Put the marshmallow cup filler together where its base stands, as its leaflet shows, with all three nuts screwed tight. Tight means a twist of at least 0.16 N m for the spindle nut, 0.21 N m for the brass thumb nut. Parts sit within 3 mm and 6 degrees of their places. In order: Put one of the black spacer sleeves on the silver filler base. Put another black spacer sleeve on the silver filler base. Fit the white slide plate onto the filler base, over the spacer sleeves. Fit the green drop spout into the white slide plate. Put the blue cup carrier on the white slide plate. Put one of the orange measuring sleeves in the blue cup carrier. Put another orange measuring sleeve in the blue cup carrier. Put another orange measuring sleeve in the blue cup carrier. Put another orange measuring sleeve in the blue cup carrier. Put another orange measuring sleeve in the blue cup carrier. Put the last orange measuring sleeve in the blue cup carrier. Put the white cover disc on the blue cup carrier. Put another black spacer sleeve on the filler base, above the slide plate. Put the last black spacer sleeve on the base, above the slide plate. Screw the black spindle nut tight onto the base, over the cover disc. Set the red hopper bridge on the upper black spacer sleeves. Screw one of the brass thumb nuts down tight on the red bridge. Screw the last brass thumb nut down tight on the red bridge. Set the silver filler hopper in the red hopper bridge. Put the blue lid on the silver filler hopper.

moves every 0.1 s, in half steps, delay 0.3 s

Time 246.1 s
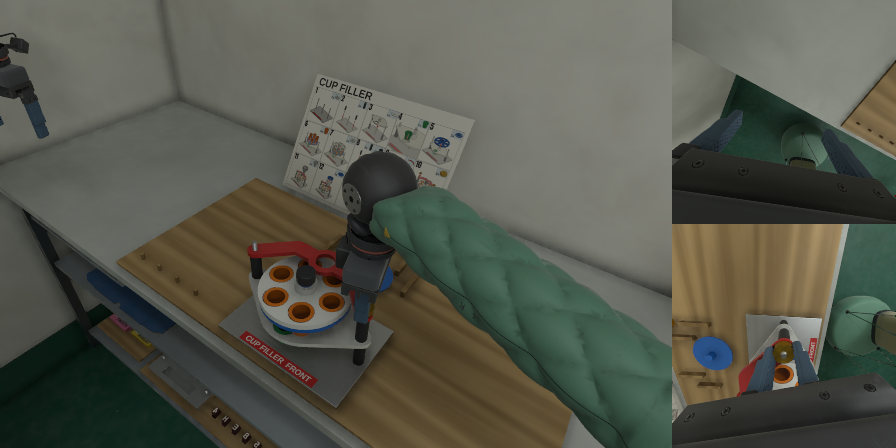C538 R515623356500600500466500406025e576571245 L343603451500600500594500466110e237565384

R499498498500528500500
R499498498500522500500
R499498498500490500500
hold
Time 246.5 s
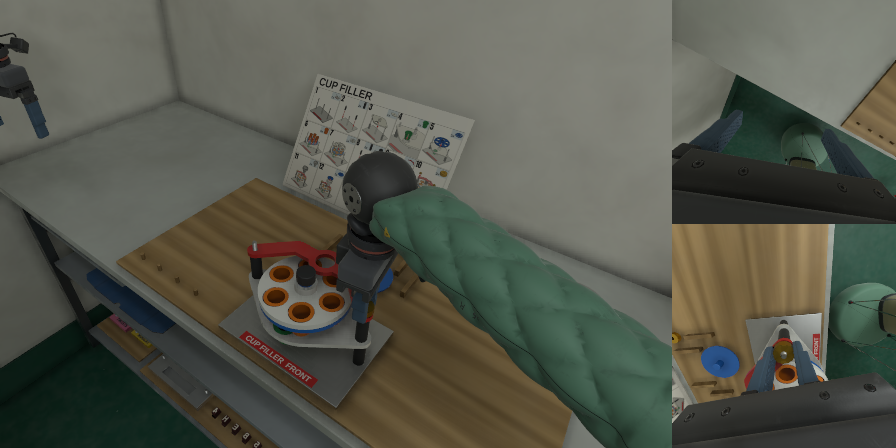C538 R515623356500600500452500412025e575571245 L343603451500600500594500466110e237565383

hold
hold
hold
hold
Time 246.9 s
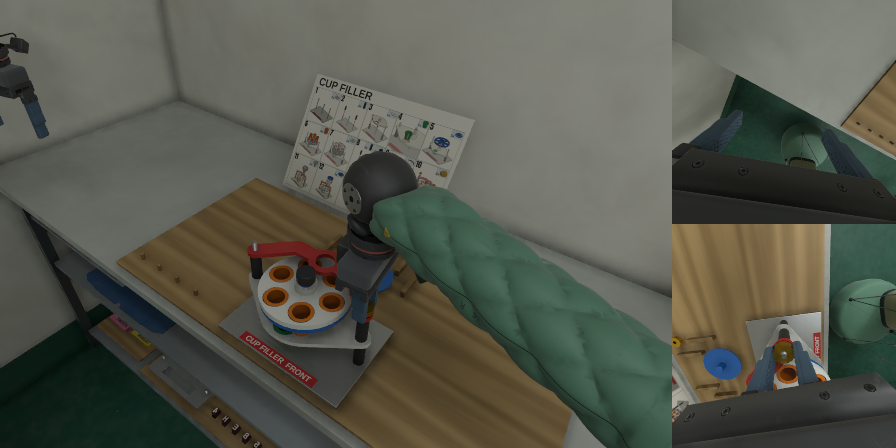C538 R515623356500600500451500413025e575571245 L343603451500600500594500466110e237565384

R499498498500514500500
R499498498500526500500
R499498498500524500500
hold
hold
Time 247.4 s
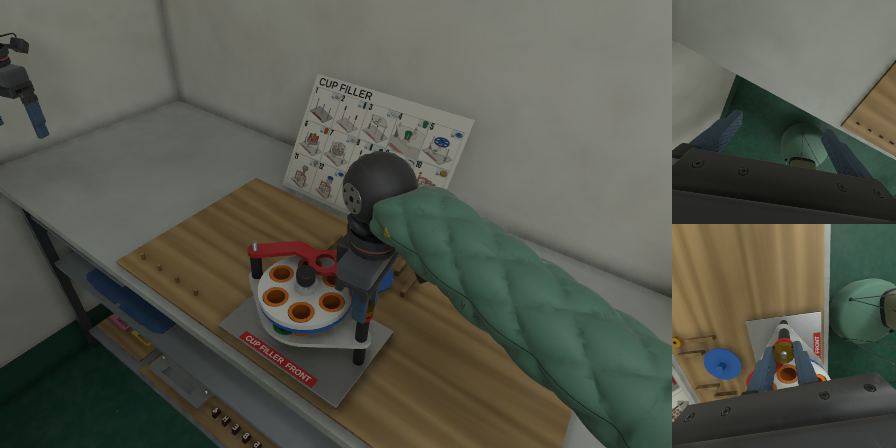C538 R515623356500600500449500414025e575571245 L343603451500600500594500466110e237565384

hold
hold
R499498498500502500511
hold
R499496498
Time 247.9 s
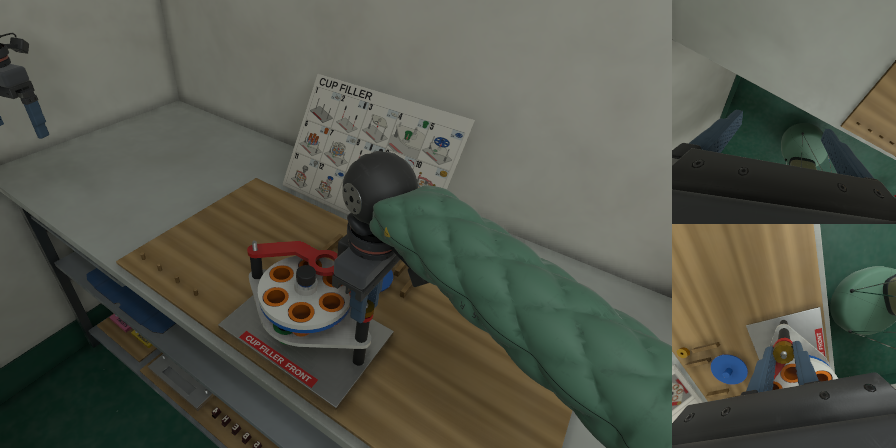C538 R515623356500600500440500420025e575571245 L343603451500600500594500466110e237565384

hold
hold
hold
hold
hold
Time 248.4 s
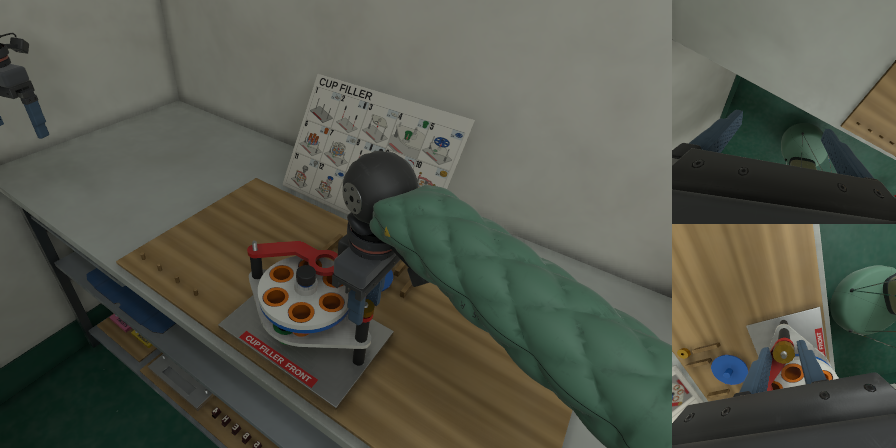C538 R515623356500600500440500420036e575571245 L343604451500600500594500466110e237566384

R499490498
R499478498
R503466503500498500500
R509458512500496500500
R521466532500484500500e495478532
R535486555500462500500
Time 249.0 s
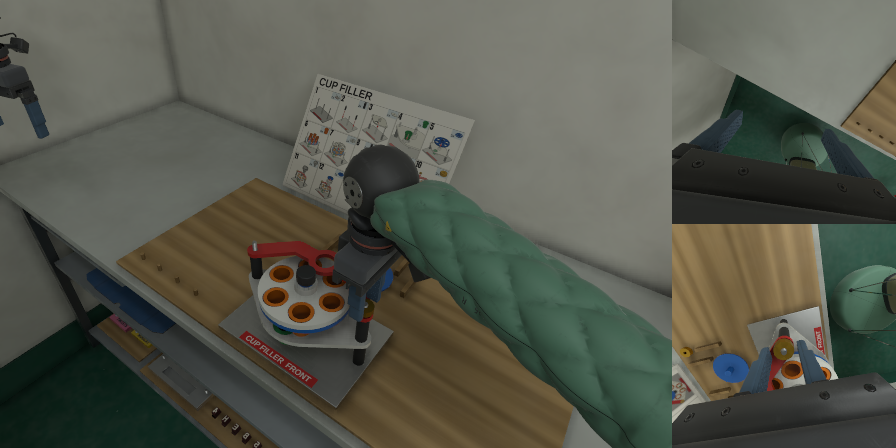C538 R515620356500600500440500420036e575571245 L343603451500600500594500466110e237565383

R544504567502440499500
R542514563502426499500
R540518557502416499500e496496549
R537520554502416499500
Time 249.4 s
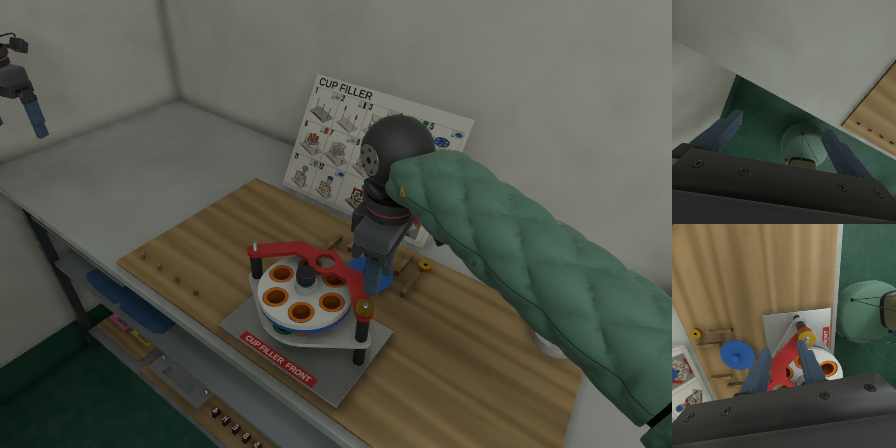C538 R520616365499600500457499410036e575567250 L343603451500600500594500466110e237566383

R536522552502416499500
R537526554502414499500
R534526553502416499500e493504552
R533528551501414497500e492504555
